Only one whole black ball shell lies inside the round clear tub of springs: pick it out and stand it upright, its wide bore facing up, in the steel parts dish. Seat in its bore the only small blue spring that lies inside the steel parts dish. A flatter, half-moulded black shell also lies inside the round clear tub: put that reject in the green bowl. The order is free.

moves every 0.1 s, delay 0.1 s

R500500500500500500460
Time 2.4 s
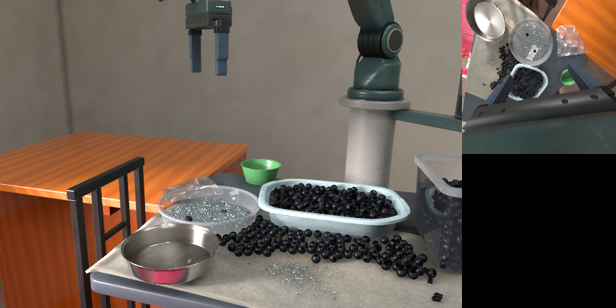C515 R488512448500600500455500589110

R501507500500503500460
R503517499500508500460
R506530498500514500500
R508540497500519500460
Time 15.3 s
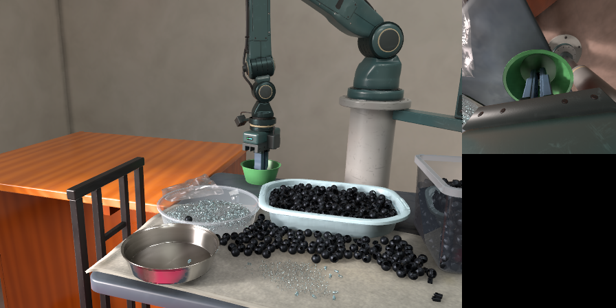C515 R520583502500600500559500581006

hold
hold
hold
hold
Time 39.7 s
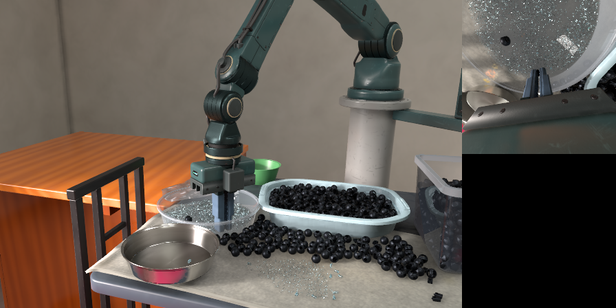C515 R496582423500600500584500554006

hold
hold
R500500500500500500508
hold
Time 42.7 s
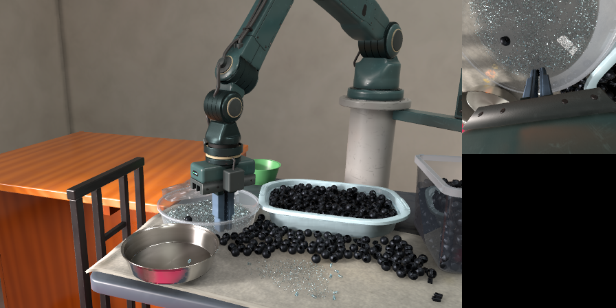C515 R496582423500600500584500554006

hold
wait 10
R500486500
R501472503
R505460515
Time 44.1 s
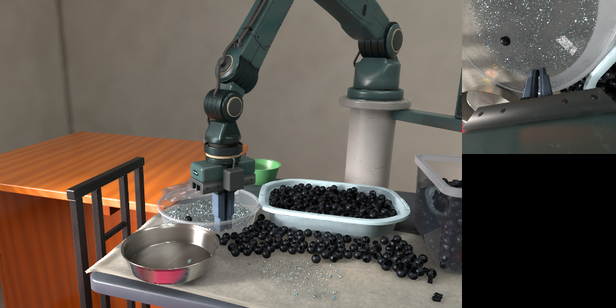C515 R496580423500600500584500554006

R509460530
R514473546
R518490558
R520499563
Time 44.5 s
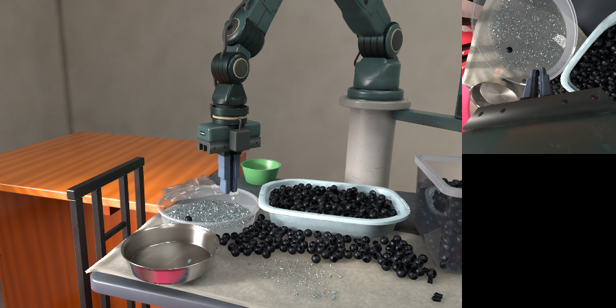C515 R500566434500600500584500554006

R520500564
R520500564
R520500563
R520500563
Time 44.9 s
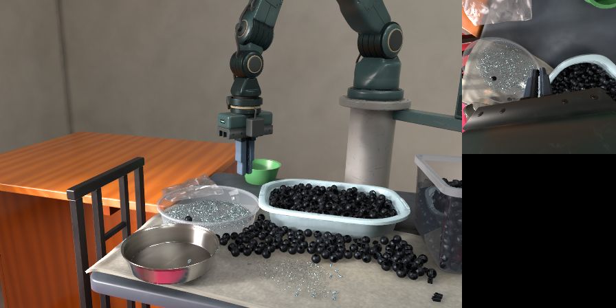C515 R508565460500600500584500554006

R520501564
R520501564
R519505560
R515518548
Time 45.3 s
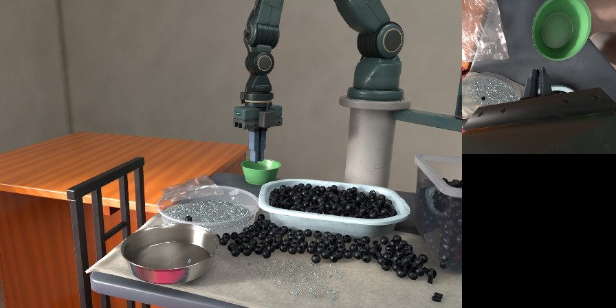C515 R516566487500600500584500554006

R510531533
R505536518
R501532506
R500523501
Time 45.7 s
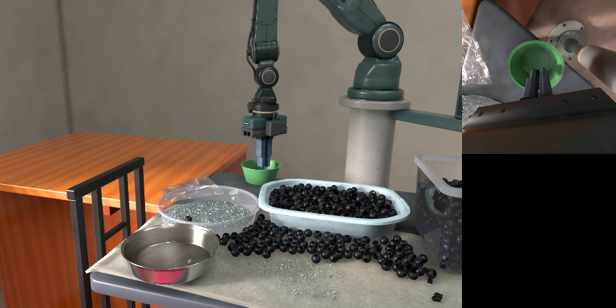C515 R521576502500600500584500555006

R500515500
R500507500
hold
hold
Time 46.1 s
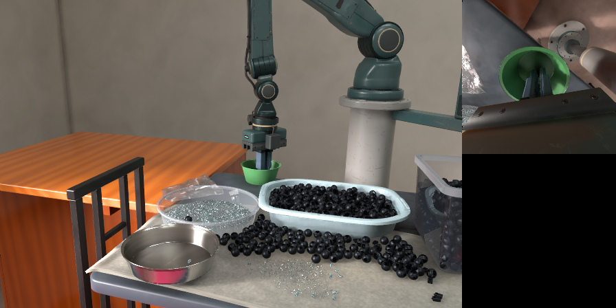C515 R521583502500600500584500555006

R500502500500500500512
hold
hold
hold
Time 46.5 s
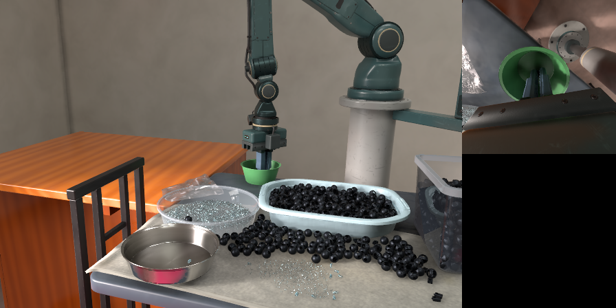C515 R521583502500600500584500555006

hold
hold
hold
hold
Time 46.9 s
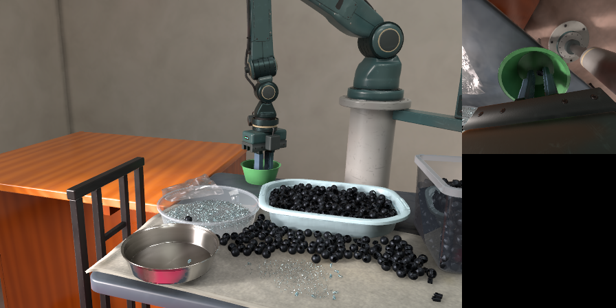C515 R521583502500600500584500555018

R500487500500500500504
R499473498
R494460491499500499500
R489458481497500498500
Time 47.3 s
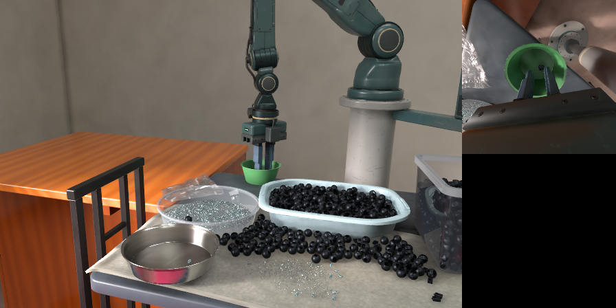C515 R521576501500600500584500555022

R480470466494500496500
R474487454492501495500
R470497449491501494500
R470500449491500494500
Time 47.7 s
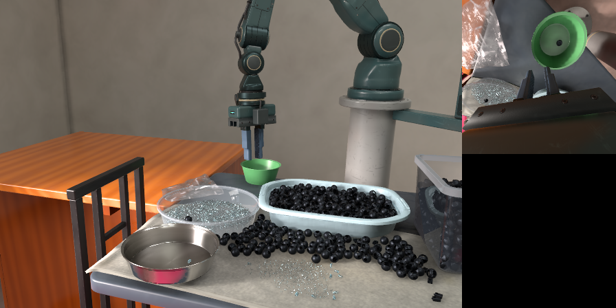C515 R512566486505599491584500554022

R470500449491500495500
R470501449491501495500
R469500449491501495500
R470500449491500495500
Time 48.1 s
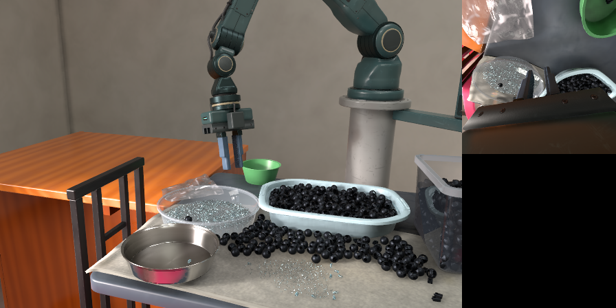C515 R499566465513597479585500553022

R470500449491500495500
R470500449490500495500
R471502451491501495500
R473506455492501495500
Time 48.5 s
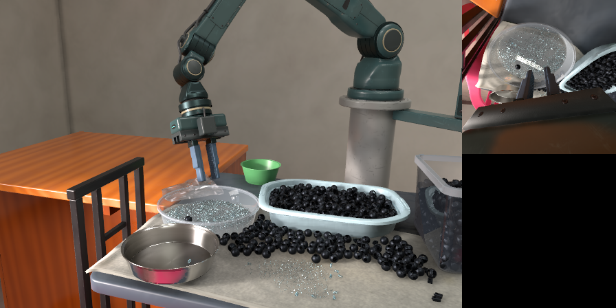C515 R487566444521592467585500553022

R480515466494500496500
R487523480496500498500
R494524491
R498519497
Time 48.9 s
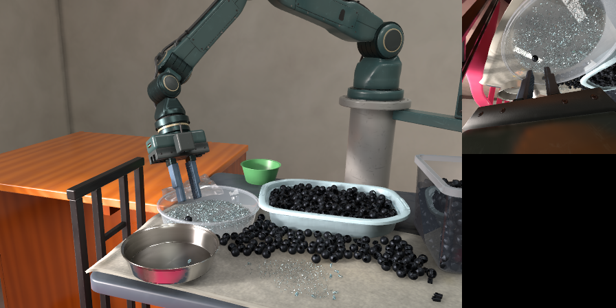C515 R480573432525589461585499553022

R499511500
hold
hold
hold
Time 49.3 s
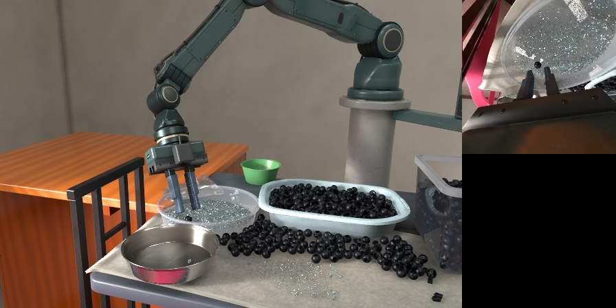C515 R480577432525588461585500553022

hold
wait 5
R500501500
R500507500
R500513500499501500500
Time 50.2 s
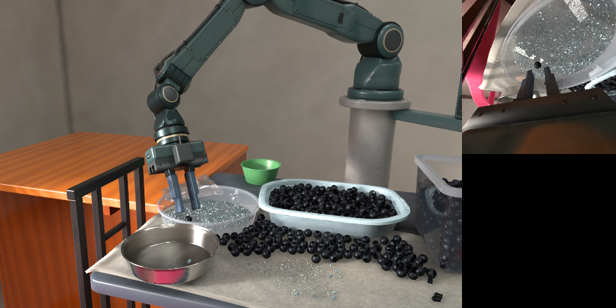C515 R480577432525589461585500553022

R500514500
R500510500
R500506500
hold
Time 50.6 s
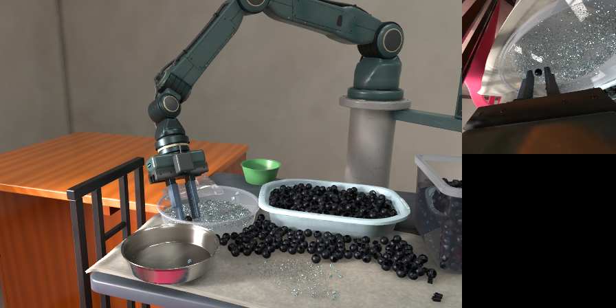C515 R480582432525588460585500552022

hold
hold
hold
hold
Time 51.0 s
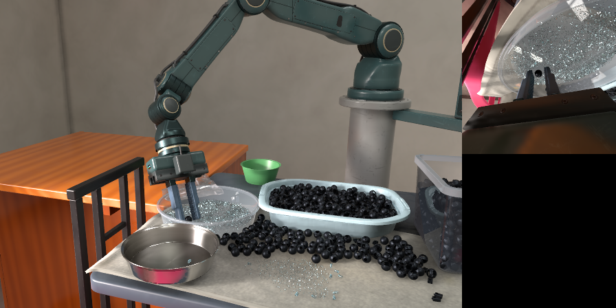C515 R480582432525588460585500552022

hold
hold
hold
hold
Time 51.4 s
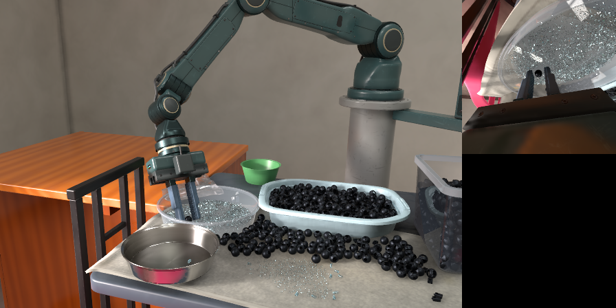C515 R480582432525588460585500552022

hold
hold
hold
hold
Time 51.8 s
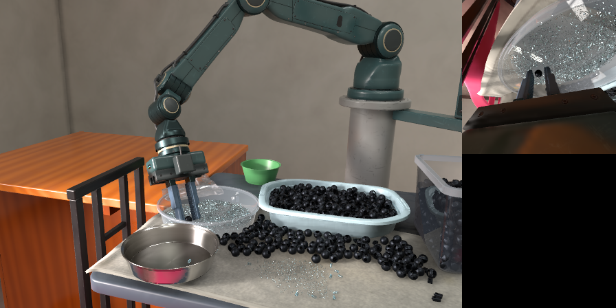C515 R480582432525588460585500552022

hold
hold
hold
hold
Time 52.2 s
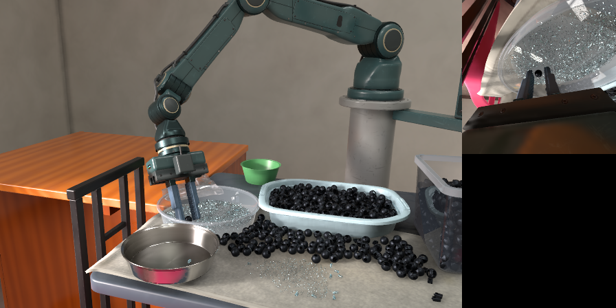C515 R480582432525588460585500552022

hold
hold
hold
hold
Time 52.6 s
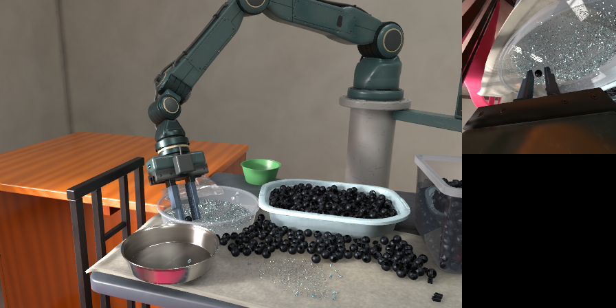C515 R480582432525588460585500552022

hold
hold
hold
hold
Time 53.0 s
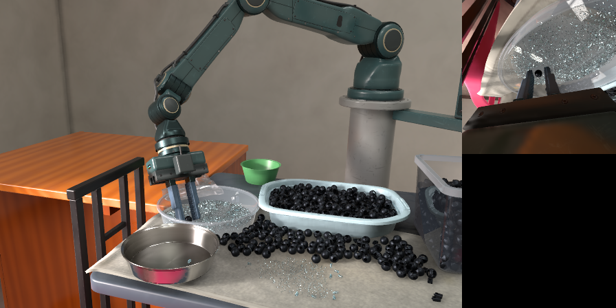C515 R480582432525588460585500552022

hold
hold
hold
hold
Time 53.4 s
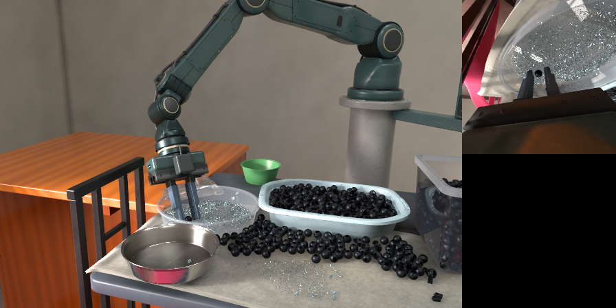C515 R480582432525588460585500552022

hold
hold
hold
hold
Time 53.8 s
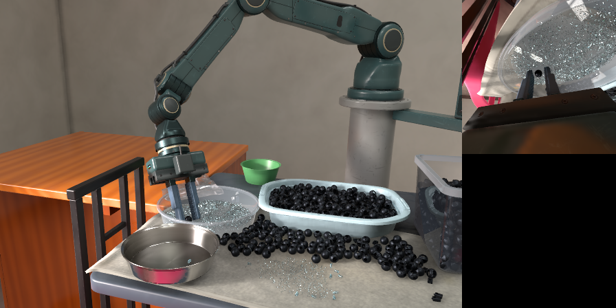C515 R480582432525588460585500552022

hold
hold
hold
hold
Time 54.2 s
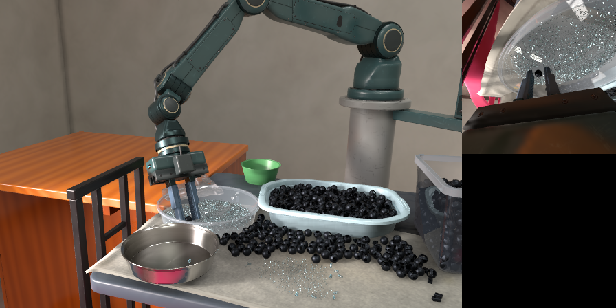C515 R480582432525588460585500552022

hold
hold
hold
hold
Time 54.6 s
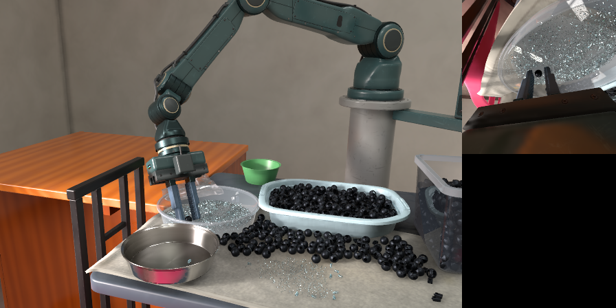C515 R480582432525588460585500552022

hold
hold
R500501500501500500497
R500501500501500500496
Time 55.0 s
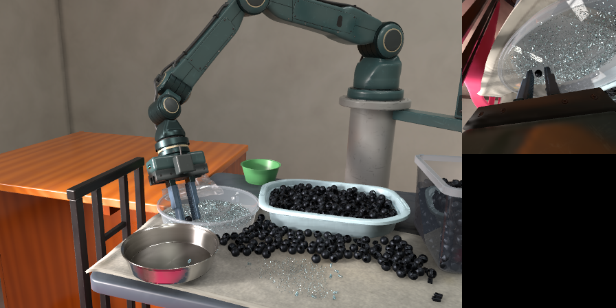C515 R480582432525588460585500552022

hold
hold
R500501500500500500497
hold
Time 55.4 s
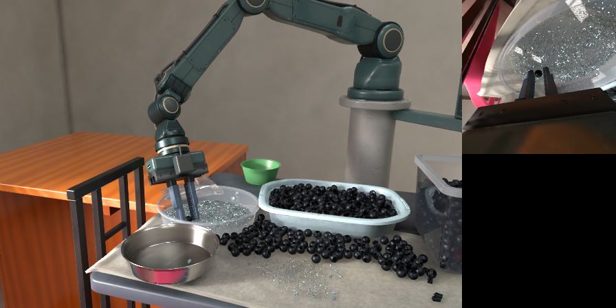C515 R480582432525588460585500552018

R500501500500500500497
hold
hold
R500501500500500500496
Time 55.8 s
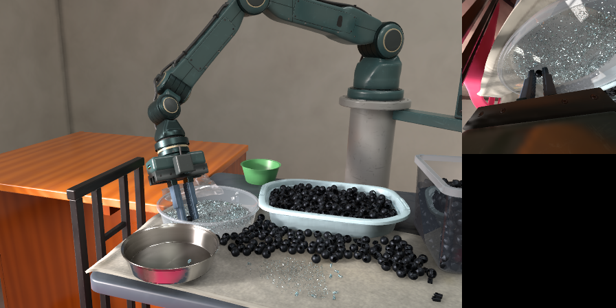C515 R480582432525588460585500552014

R500501500500500500509
hold
hold
hold
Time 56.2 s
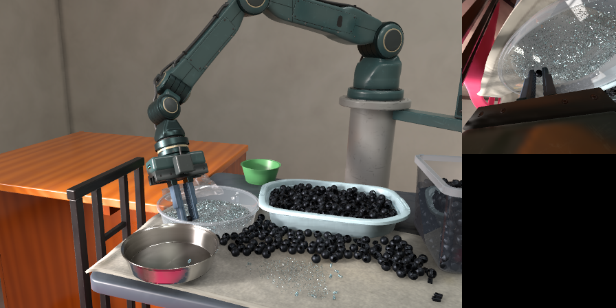C515 R480582432525588460585500552014

hold
hold
hold
hold
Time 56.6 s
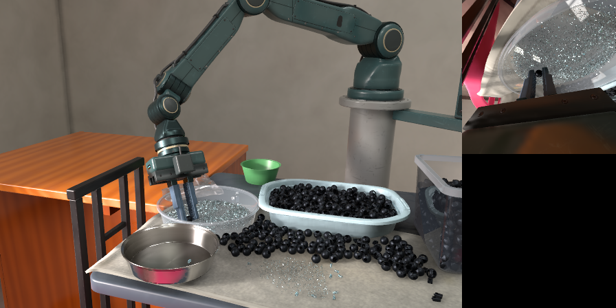C515 R480582432525588460585500552015

hold
hold
hold
hold
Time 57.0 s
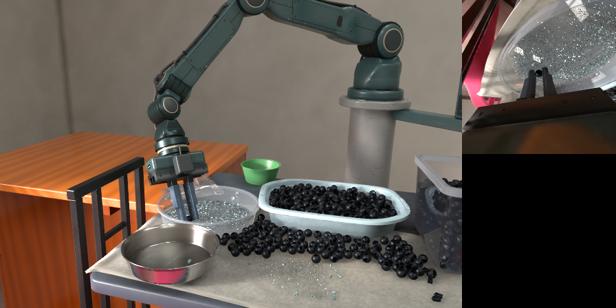C515 R480582432525588460585500552015

R500490500
R500478499500500501500
R499468497498497503500
R500468494497492506500
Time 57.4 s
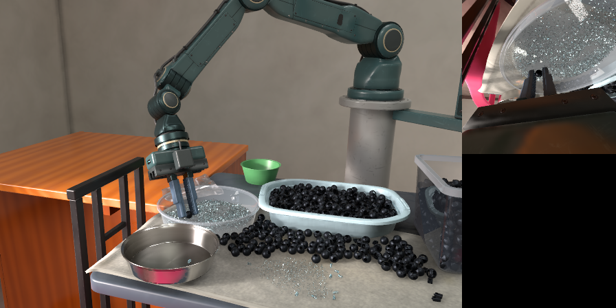C515 R479578431524588460585500552015

R499477492495488509500
R500488489494486510500
R499497489494485511500
R499499488494485512500
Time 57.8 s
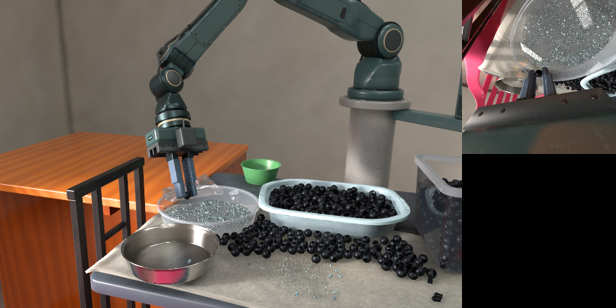C515 R479568428520588458576513564015

R499500489494485513500
R499500489495486513500
R499500489495485513500
R499500488496485513500
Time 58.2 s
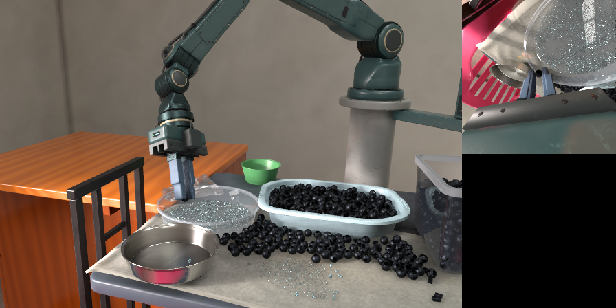C515 R479568424514588454556531577015

R498500488496485513500
R499500488496485513500
R499500489496485513500
R499500489496486514500
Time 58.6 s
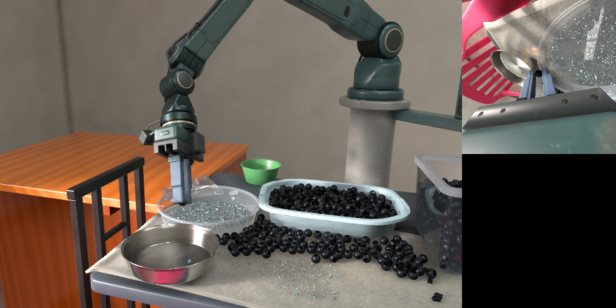C515 R478568419508587451532544584015

R499500489497486514500
R499500488497485514500
R499499488497485514500
R499500489497486514500
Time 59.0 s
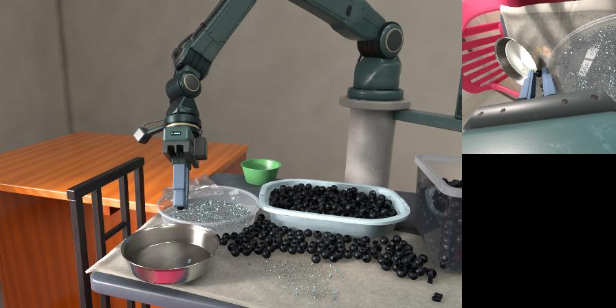C515 R478568414502585448504552585015

R499500489498486514500
R498500488498486514500
R498500488499486515500
R499500488499486515500
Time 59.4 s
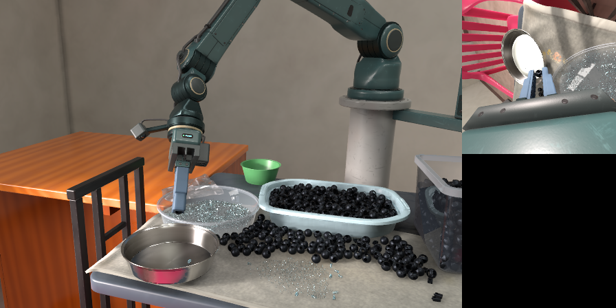C515 R477568409496583445476553581015

R499500489499486515500
R499500489499486515500
R499500489499486515500
R499500489500487515500
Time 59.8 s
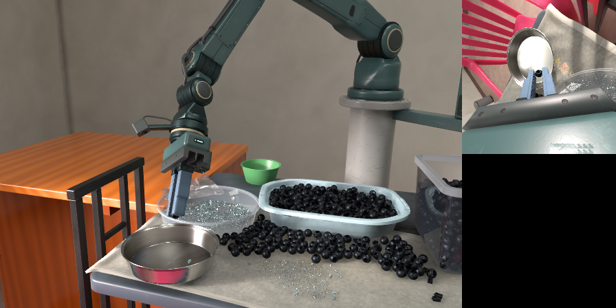C515 R477568404489581442449546573015

R499500489500487515500
R499500488500487515500
R499500488501487515500
R499500489501487516500
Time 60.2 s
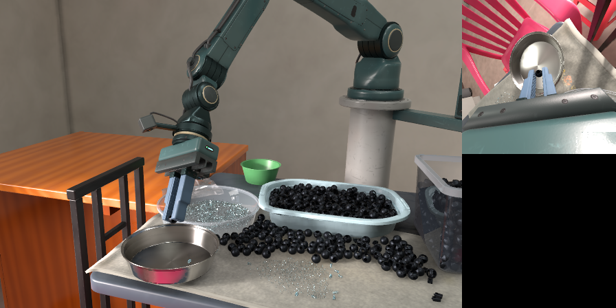C515 R476568400484578439427532561015

R499500489501487516500
R499501489501488515500
R499501489501489514500
R499502491501491512500
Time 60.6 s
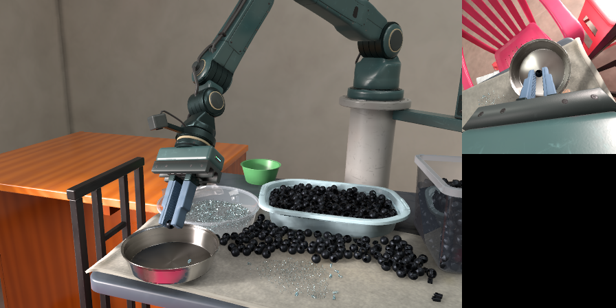C515 R476568395478574437412513546015

R499504494501494509500
R500506497501496505500
R500505499
hold
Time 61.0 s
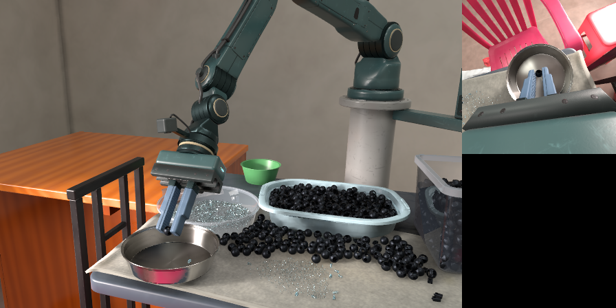C515 R476570392475572435407501537015

R500500500500500501500
hold
R500500499500500500500
hold
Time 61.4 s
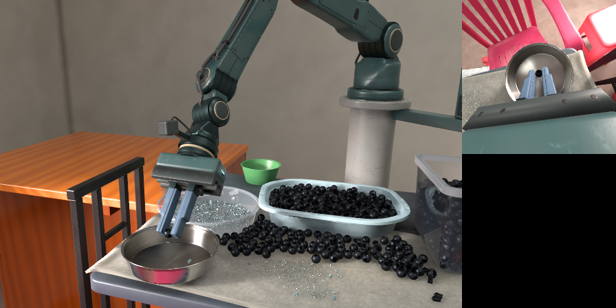C515 R476570392474572435407500537015

R500500500
hold
hold
hold
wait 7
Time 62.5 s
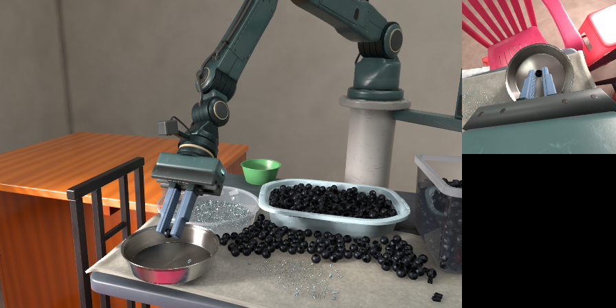C515 R476570392475572435407500537015

hold
hold
hold
hold
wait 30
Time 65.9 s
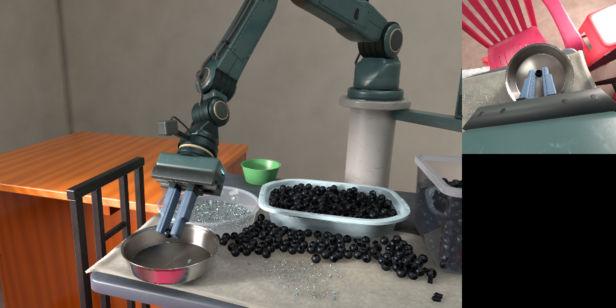C515 R476570392475572435407500537015

hold
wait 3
R500512500
R499522501
R499524501
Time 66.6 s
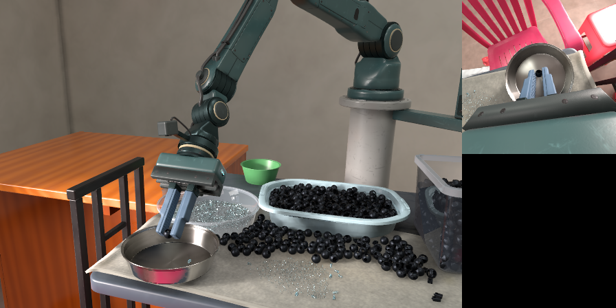C515 R476572392475572435407500537015

R499516500
R500509500
R501503500
hold
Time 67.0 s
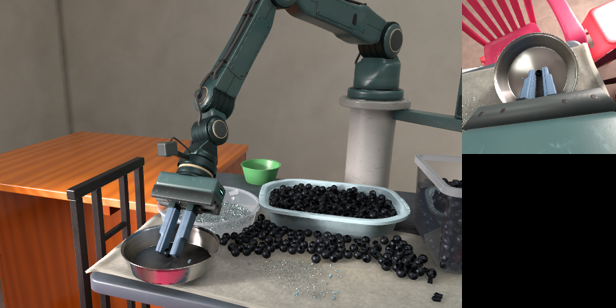C515 R475579392474572435407500537015

hold
R501502500500500500510
R501502500500500500508
hold
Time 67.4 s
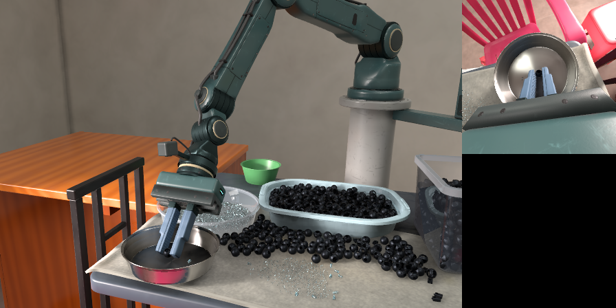C515 R475579392474571435407500537015

hold
hold
hold
hold
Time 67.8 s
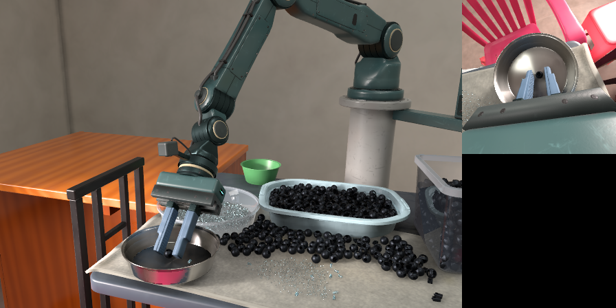C515 R475579392474571435407500537023

hold
hold
R504490499503499499500
R508481497505499498500
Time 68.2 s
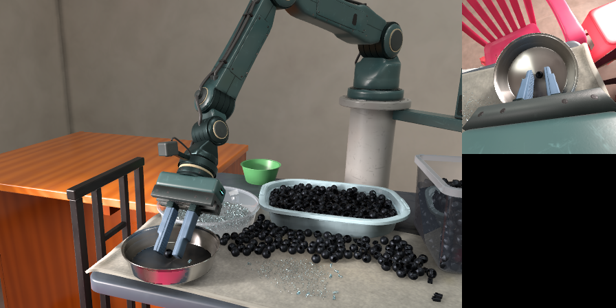C515 R475579392474571435407500537023

R514482492509498497500
R519493490512497495500
R517500490511497496500
R511504494508499497500
